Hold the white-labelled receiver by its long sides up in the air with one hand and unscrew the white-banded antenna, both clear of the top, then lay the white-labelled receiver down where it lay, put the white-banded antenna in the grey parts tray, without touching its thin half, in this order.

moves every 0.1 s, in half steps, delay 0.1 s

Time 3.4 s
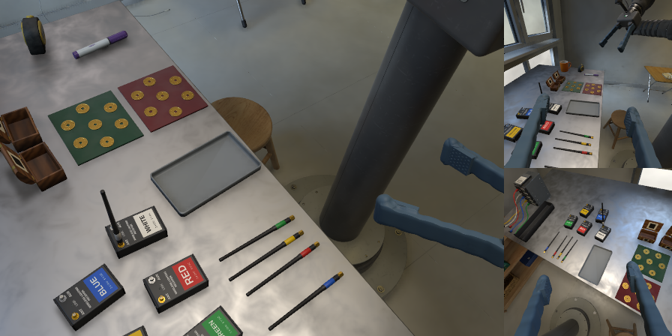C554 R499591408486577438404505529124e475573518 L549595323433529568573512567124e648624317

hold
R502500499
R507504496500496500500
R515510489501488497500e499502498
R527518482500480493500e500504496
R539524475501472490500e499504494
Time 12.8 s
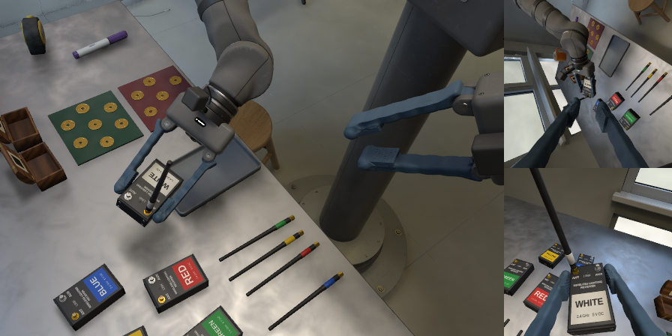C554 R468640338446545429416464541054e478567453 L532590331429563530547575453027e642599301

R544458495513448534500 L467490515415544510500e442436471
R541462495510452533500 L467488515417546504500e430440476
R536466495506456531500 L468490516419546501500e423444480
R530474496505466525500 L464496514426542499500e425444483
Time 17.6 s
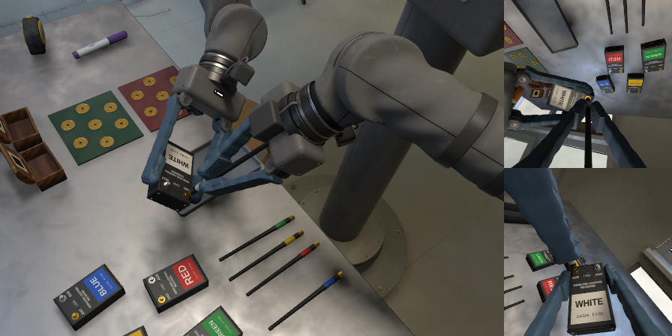C554 R479629337469538413423436499054e477555457 L492622336436576499531525408006e606583297

L499500498588396500500
L500500500591392501500
L500500500591392501500
L500500500591392501500
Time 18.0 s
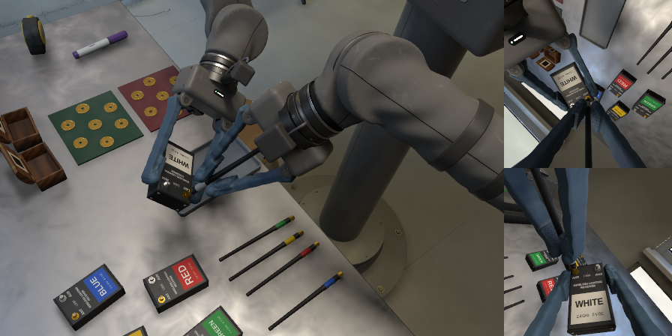C554 R479629337469538413423436499054e477556457 L492621336436577499570558458006e605591299

L500500500592392502500e493560520
L500500500593390501500e491562524
L500500500592390502500e490564527
L500500500592390500500e491546521
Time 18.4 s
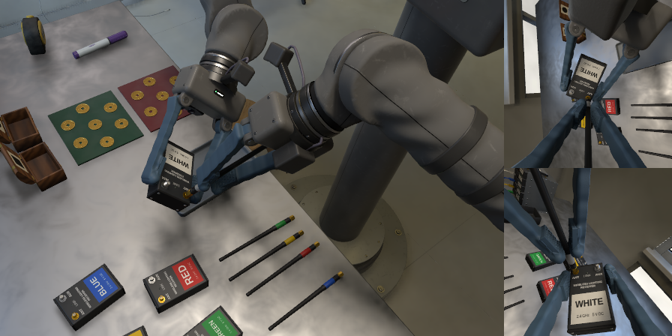C554 R479629337469538413423436499054e477555457 L492621336436577499565555551006e604601302

L500500500591390501500e494526513
L500500500591390501500e497510506
L500500500591390501500e499506503
L500500500592392500500e499506503
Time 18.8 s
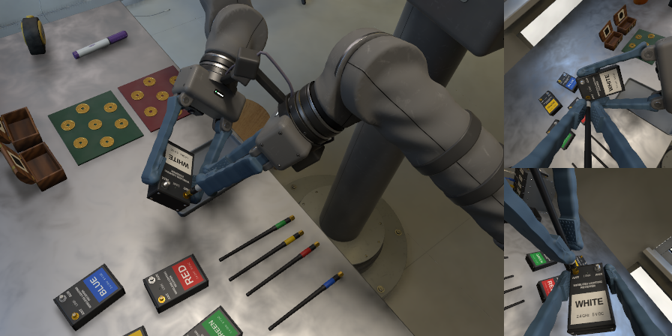C554 R479630337469538413423436499054e477556457 L492622336436577499512511599006e603605304

L500500500593392501500e499504503
L500500500591390501500e500500500
L500498500591390501500e499498498
L500500500592390500500e499498498
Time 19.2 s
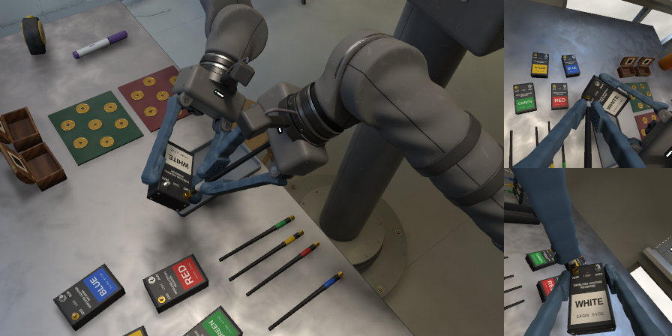C554 R479630337469538413423436499054e477556457 L492621336436576499451459577006e603605305

L500500500592390500500e500498500
L500500500592390500500e500500500
L500500500591390501500e500500500
L500500500591390501500e498502501
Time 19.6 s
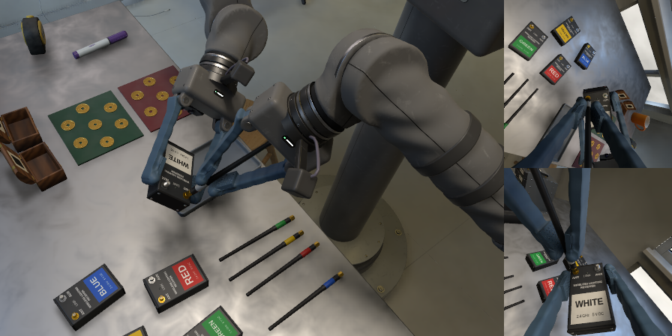C554 R479630337469538413423436499054e477556457 L492621336436576499424436501006e603605304

L500498500591392501500e499504503
L500498500588396500500e498506504
L500498500583402500500e494518510
L502498499567420500500
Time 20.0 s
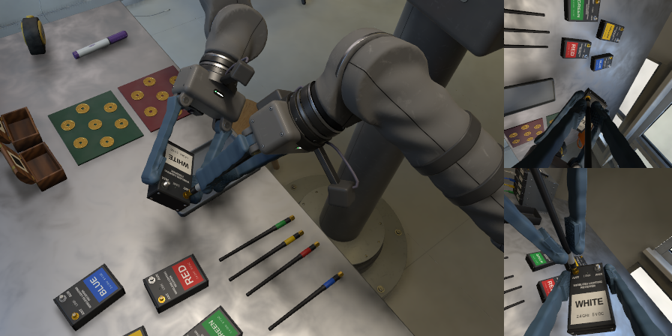C554 R479629337469538413423436499054e477556458 L492621336436576499443451434006e603607305

L502498499548442500500
L502498499528468500500
hold
hold
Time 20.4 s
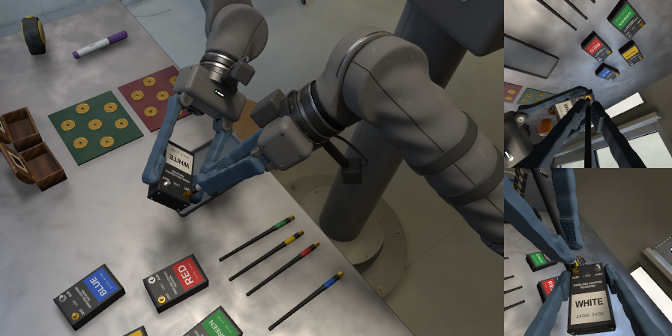C554 R479629337469538413423436499054e477555457 L492621336436577499470474408006e602610307

hold
L500498500500500500521
hold
hold
hold
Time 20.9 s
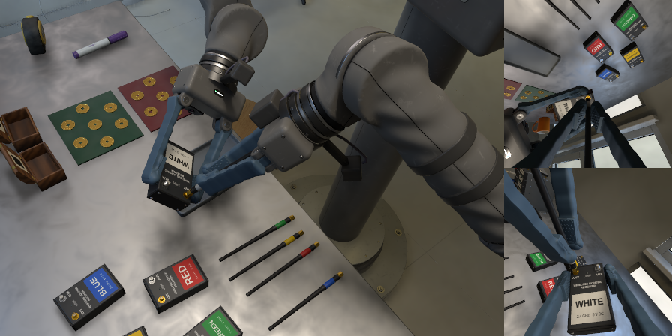C554 R479630337469538413423436499054e477556457 L492621336436577499470474408026e602610307

hold
hold
L500500500498502501500
L500500500488514500500
L500502500475530501500
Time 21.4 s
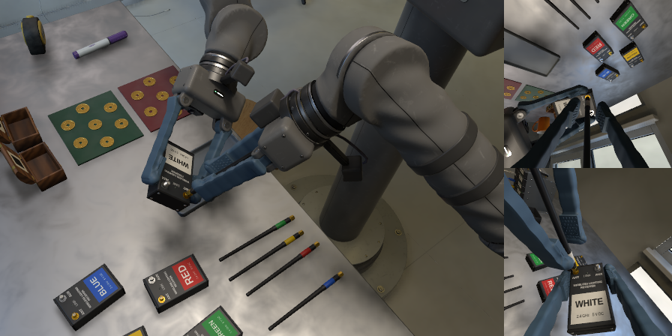C554 R479630337469538413423436499054e477556457 L492621336435576499466471410028e602610307

L500502500453554499500
L500502500436578500500
L500500500421594500500
L500500500414604499500
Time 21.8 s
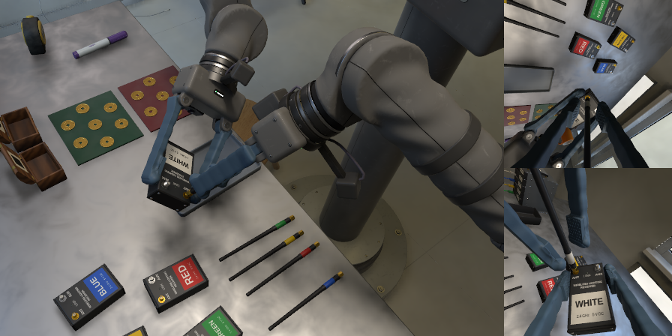C554 R479630337469538413423436499054e477556457 L492621336435576499437446443028e604603304

L500500500409608499500
L500502500409610499500
L500502500409610499500
L500500500409610499500
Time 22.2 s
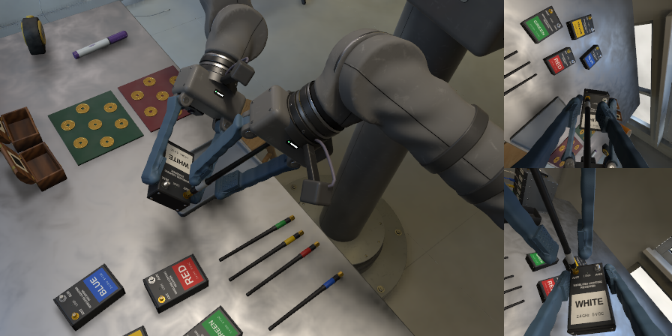C554 R479630337469538413423436499054e477556457 L491622336436577499428440535028e605594300

L500498500408610500500
L500498500408610500500
L500500500409608499500
L500500500409608499500
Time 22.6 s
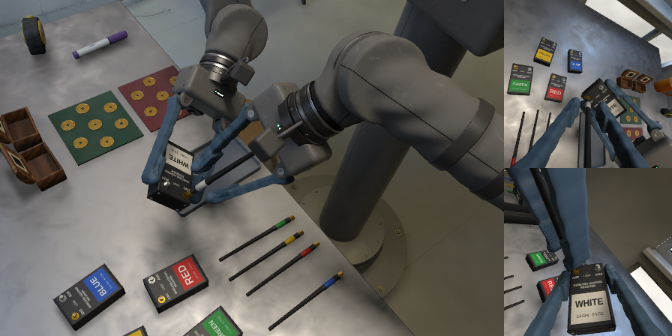C554 R479630337469538413423436499054e477556457 L491621336436576499473479594028e606585297

L500500500409608499500
L502500499409610499500e505448493
L500500500409610499500
L500500500409610499500
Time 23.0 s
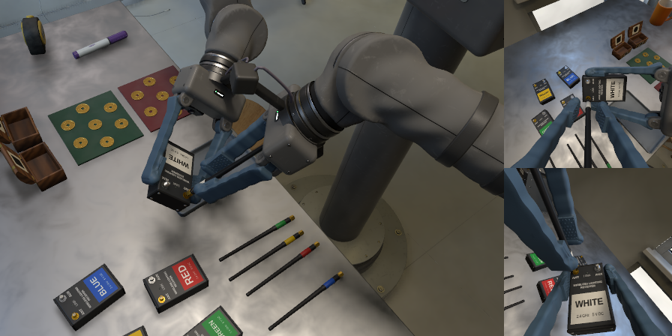C554 R479630337469538413423436499054e477556457 L491621336435576499530526592028e607577296

L500500500409610499500
L502500499408610500500
L502498499408610500500
L500500500408608500500
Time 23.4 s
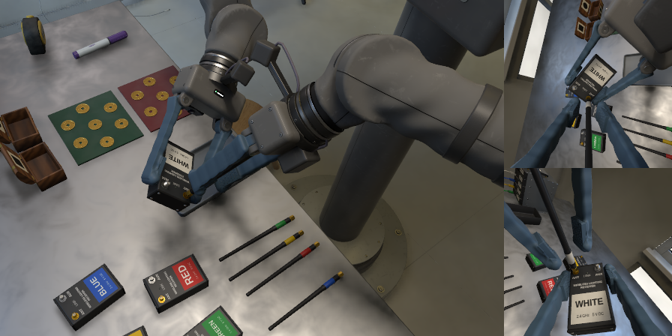C554 R479630337469538413423436499054e477556457 L492621336435576499575564519028e607570295

L500500500408608498500
L500500500408608498500e493448504
L500498500408610498500
L500500500409608499500
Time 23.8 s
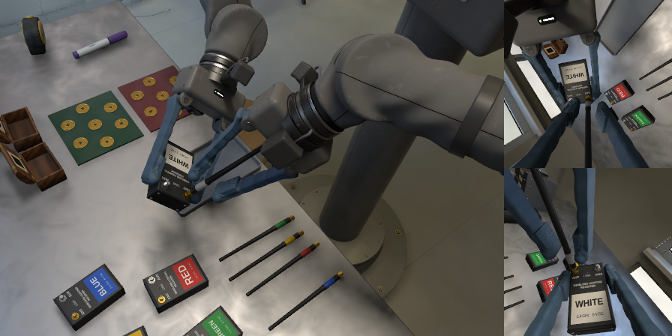C554 R479630337469538413423436499054e477556457 L492621336435576499565554447028e606561296

L500500500412606500500
L500500500417598500500
L500498500433578500500
L500500500451556499500
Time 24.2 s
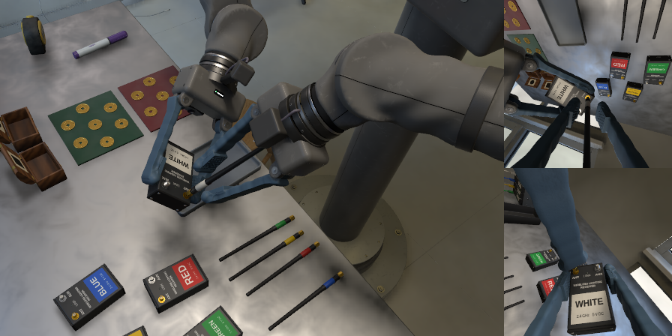C554 R479630337469538413423436499054e477556457 L491621336435576499514511402028e605554297

L500500500474532499500
hold
hold
hold
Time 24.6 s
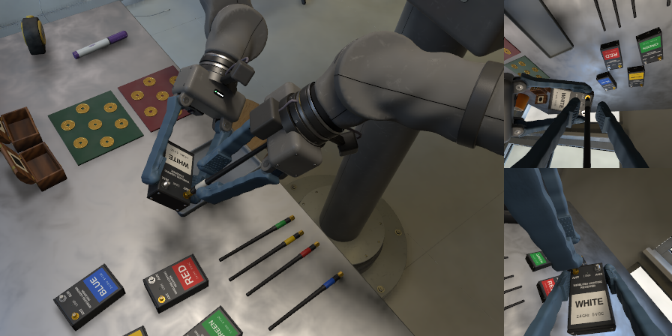C554 R479630337469538413423436499054e477556457 L491621336435576500504503400028e605553297

hold
L500500500500500500473
hold
hold
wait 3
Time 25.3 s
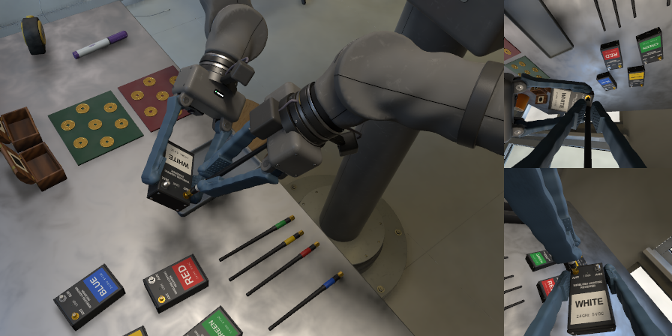C554 R479630337469538413423436499054e477556457 L491621336435576500504503400007e605553297

L500500500504492500500
L500500500516480500500
L500500500535458500500
L500500500556434500500e504524495
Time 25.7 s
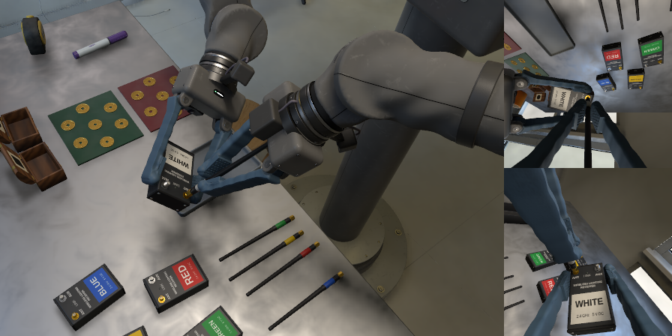C554 R479630337469538413423436499054e477556458 L491621336435576499519515403007e605554297

L500500500574412501500
L500500500585400499500
L500500500591394501500
L500500500591392501500
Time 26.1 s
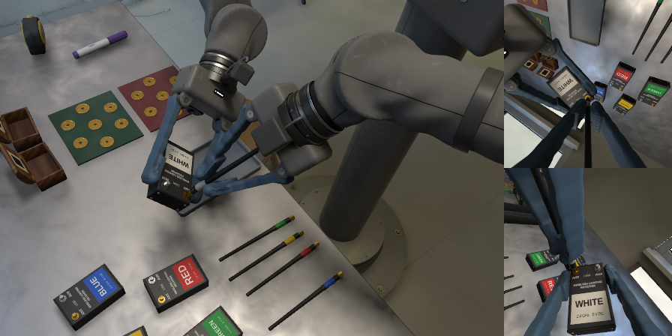C554 R479630337469538413423436499054e477556458 L492621336436577499561551440007e606561296

L500500500591390501500
L500500500591390501500
L500500500592390502500
L500500500592392502500e504540500
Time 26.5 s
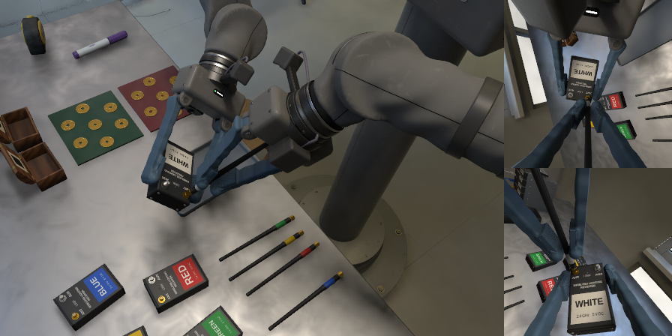C554 R479629337469538413423436499054e477556458 L492621336436577499575563521007e606569296

L500500500592392502500
L500498500592392502500
L498498501592390502500
L498498501591390501500
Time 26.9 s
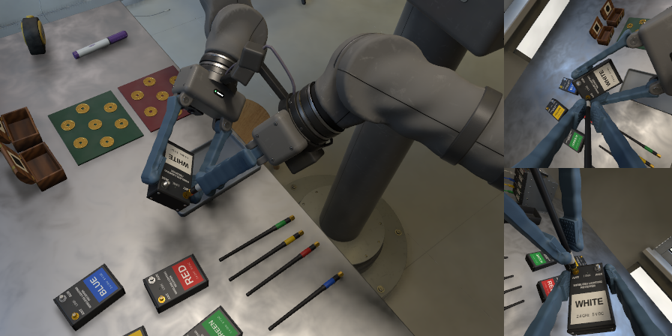C554 R479629337469538413423436499054e477556457 L492621336436577499528525593007e607576296

L498500501592390500500
L500500500592390500500
L500500500592390502500
L499498498591390501500e498542508
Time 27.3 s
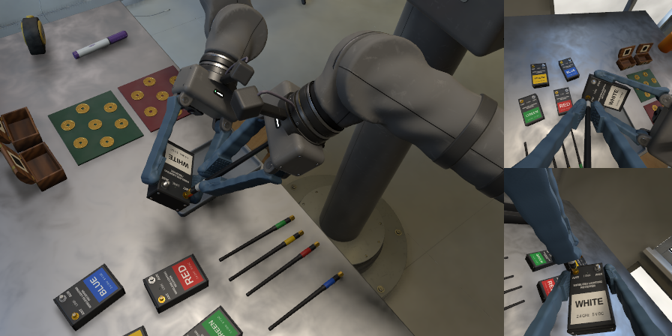C554 R479629337469538413423436499054e477556457 L492621336436577500472477593007e606585297

L499500498591390501500
L499500498591390501500
L500500500591390501500
L500500500591390501500
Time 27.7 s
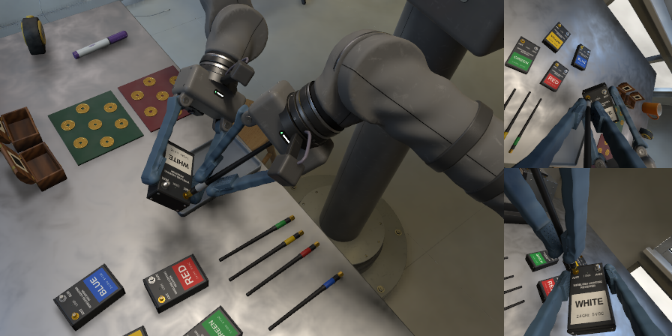C554 R479629337469538413423436499054e477555457 L492621336436577499425438523007e605593299

L500500500592392502500
L500500500592392502500
L500498500591394501500
L500498500588396500500
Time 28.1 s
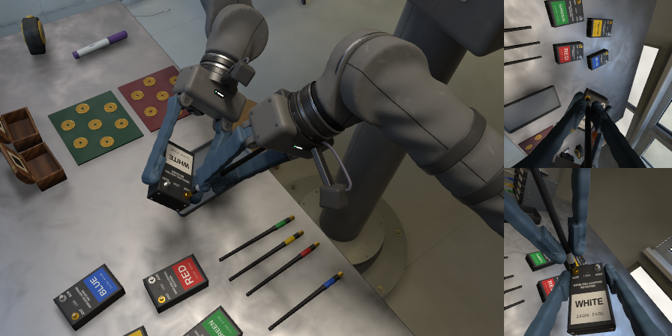C554 R479629337468538413424436499054e477555457 L492621336435576499434444450007e604603303

L500498500576410500500
L503498501558432501500
L503498501537456499500
hold
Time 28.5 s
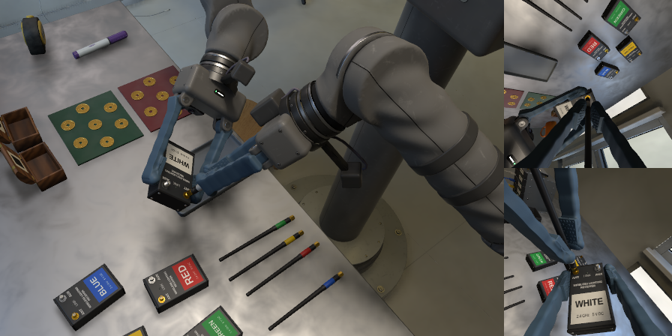C554 R479629337469538413423436499054e477555457 L492621336436576499469473409007e602610307

hold
hold
hold
L502498499500500500520
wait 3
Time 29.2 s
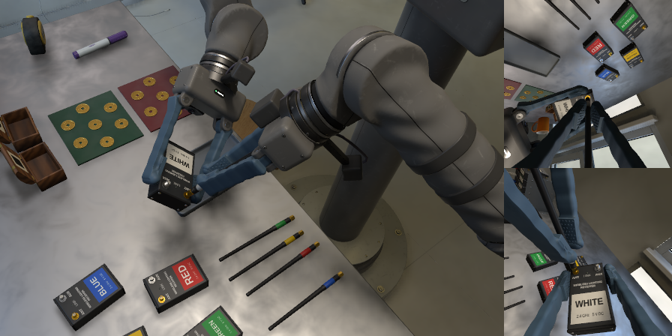C554 R479629337469538413423436499054e477556457 L492621336436577499471474408007e602611308

hold
L501500502500502500500
hold
hold
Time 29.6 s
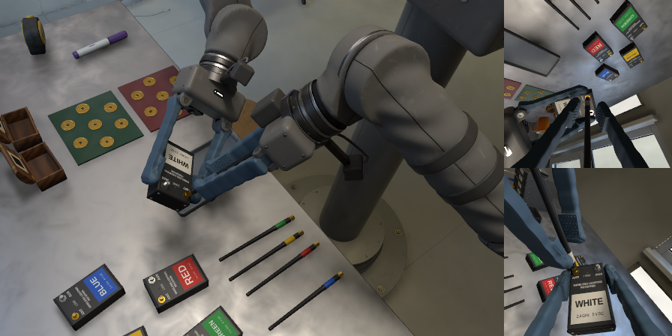C554 R479630337469538413423436499054e477556458 L492621336436577499470474408027e602611308

L500500500494508501500
L500500500484520500500
L500502500465542500500
L497502499444566500500e509456476
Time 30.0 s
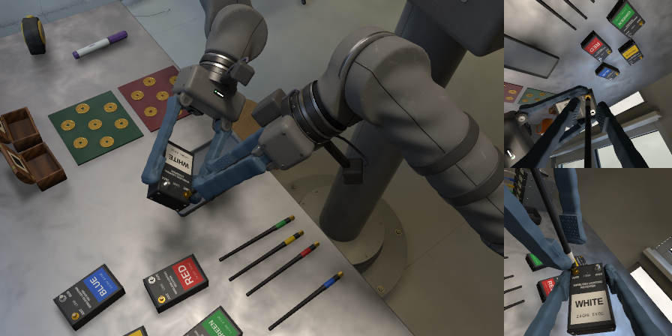C554 R479630337469538413423436499054e477556457 L492621336436577499457463418027e602609307

L498502501426588499500
L499500498415600501500
L500500500412606500500
L500500500409608499500
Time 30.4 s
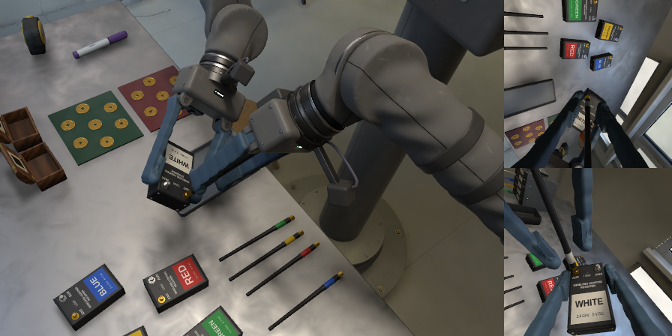C554 R479630337469538413423436499054e477556457 L492621336435576499427438472027e604599302

L500500500409608499500
L500500500409610499500
L500500500409610499500
L500500500409610499500
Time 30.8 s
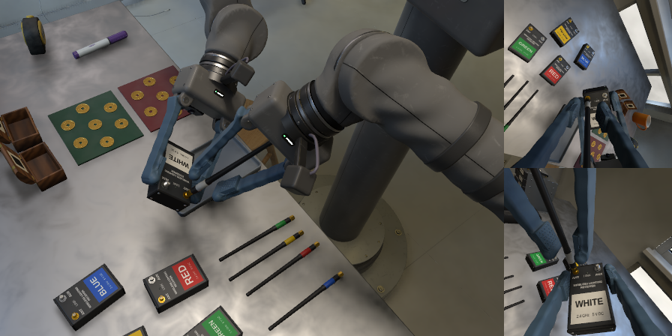C554 R479630337469538413423436499054e477556457 L491621336436576499440450563027e606590299

L500500500408610500500
L502500499408610500500
L502500499409610499500
L502500499409608499500
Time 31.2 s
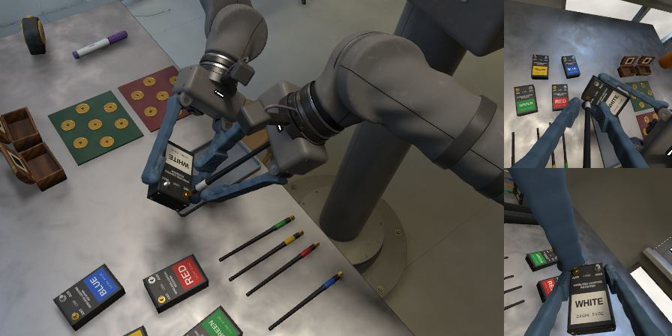C554 R479630337469538413423436499054e477556457 L492621336436576499498499600027e607582297

L500500500409608499500e500448493
L500500500408610500500
L500498500409610499500
L500500500409610499500
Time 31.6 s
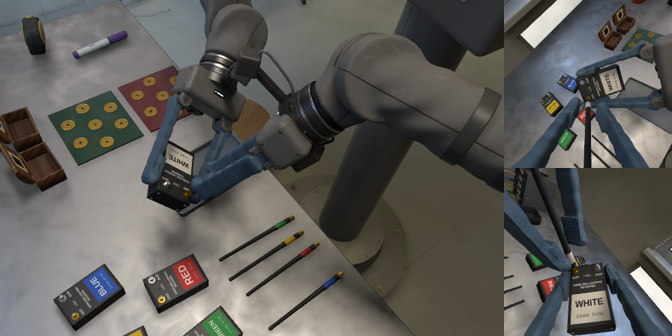C554 R479630337469538413423436499054e477556457 L492621336435576499557548567027e607574296

L500500500409608499500
L500500500408608500500
L500498500407608499500
L500500500407610499500
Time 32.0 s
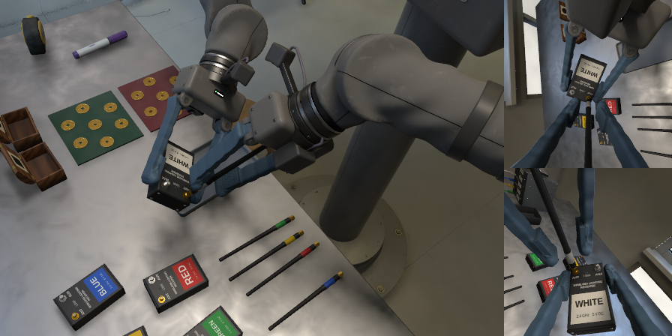C554 R479630337469538413423436499054e477556457 L492621336435576499576565498027e607567295

L500500500408610498500e495450503
L500500500409610499500e496448505
L500498500409606499500
L500500500414602499500
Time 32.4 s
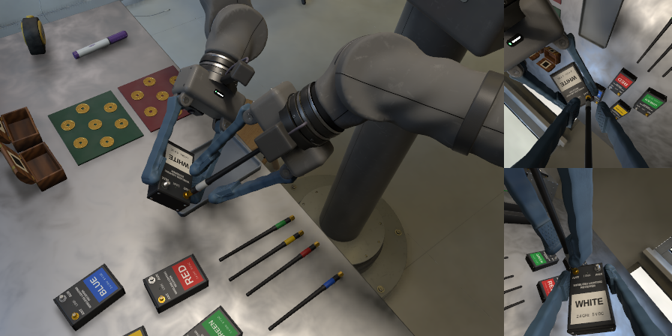C554 R479630337469538413423436499054e477556457 L492621336435576499542535416027e606558296

L500500500426588499500
L502500499442568499500
L502500499462544499500
L500500500481522499500
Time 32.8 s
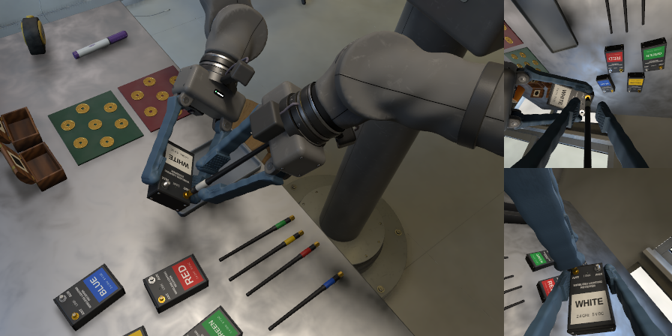C554 R479630337469538413423436499054e477556457 L492621336435576499506504400027e605552297

L500500500
hold
hold
L500500500500500500473
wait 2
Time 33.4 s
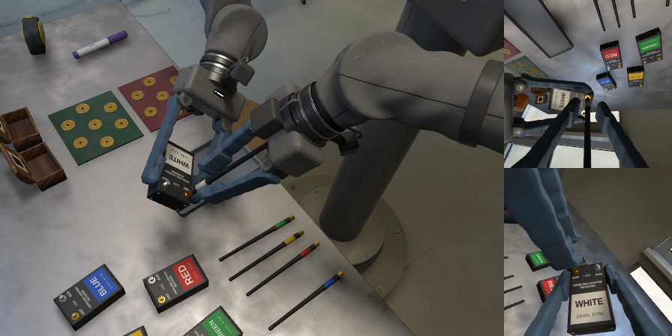C554 R479630337469538413423436499054e477556457 L492621336435576499504502400027e605552297

hold
hold
hold
hold
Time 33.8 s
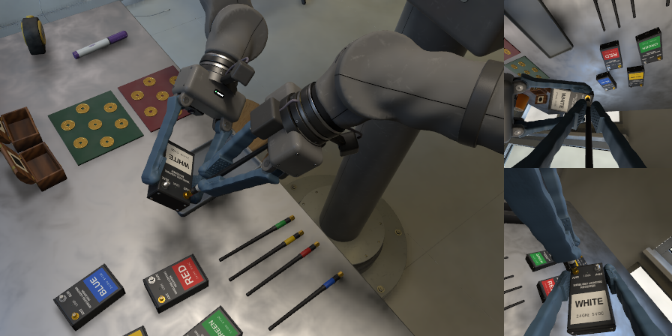C554 R479630337469538413423436499054e477556457 L492621336435576499504502400006e605552297

hold
L500500500506492499500
L500500500516480500500
L500500500535458500500
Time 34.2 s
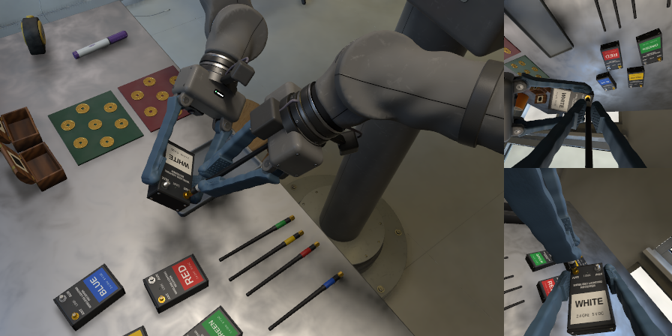C554 R479630337469538413423436499054e477556457 L492621336436576499508506401008e605552297

L500500500556434500500
L500500500574412501500
L500500500583400500500
L500500500589394502500
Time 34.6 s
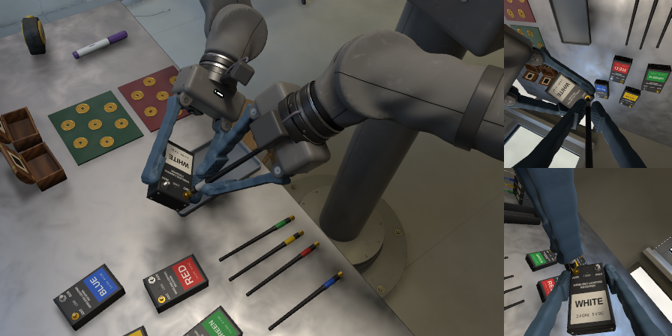C554 R479630337469538413423436499054e477556458 L492621336436577499551541424008e606559296

L500500500591392501500e505542497
L500500500593390501500e505540497
L500498500592390502500
L500498500592390502500
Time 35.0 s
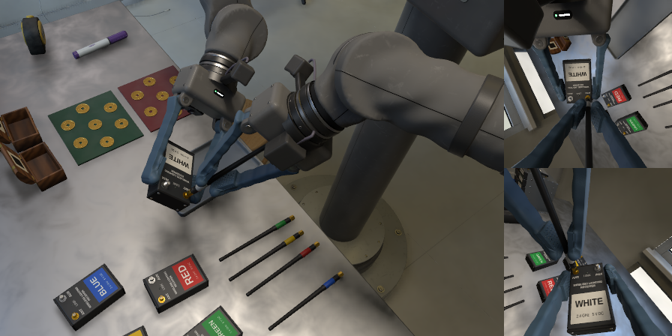C554 R479629337469538413424436499054e477556458 L492621336436577499576564511008e606566296

L500500500592392502500
L500500500592392502500
L500500500592392502500
L500498500591390501500
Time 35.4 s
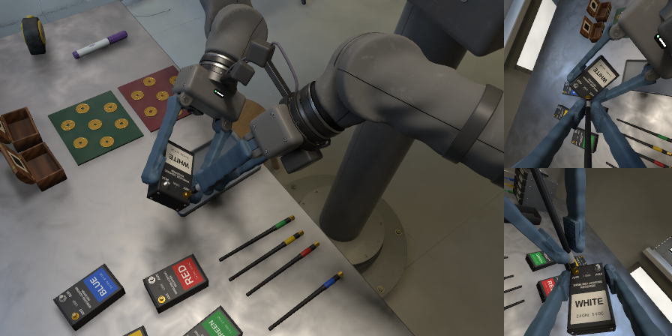C554 R479629337469538413424436499054e477556457 L492621336436577499543537582008e607574296

L498500501591390501500
L498500501591390501500e499540505
L500500500592390502500e500540507
L500498500592390502500
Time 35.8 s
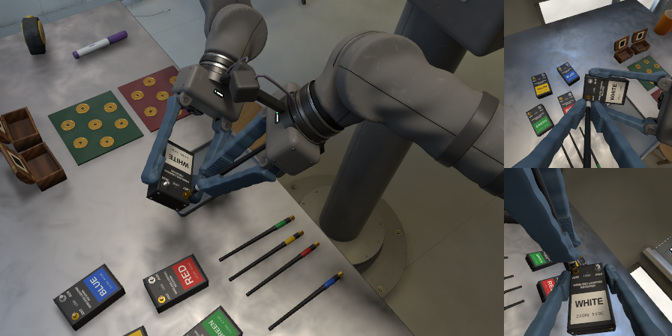C554 R479629337469538413423436499054e477556458 L492621336436577499480484597008e606582297

L500500500592390502500
L498500501592392500500
L500500500592392500500
L500498500591392501500
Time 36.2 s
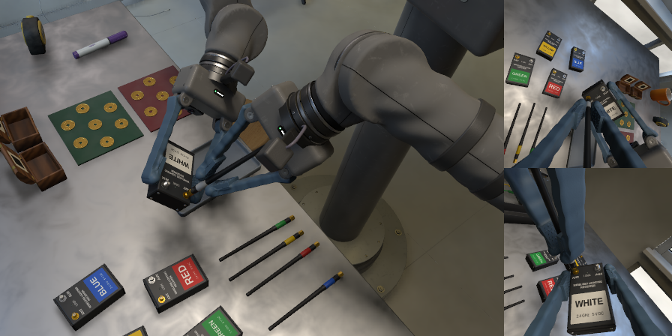C554 R479629337469538413423436499054e477555457 L492621336436577500431442543008e606590299

L500500500592390502500
L498500501592390502500
L498500501593390501500
L500498500591394501500
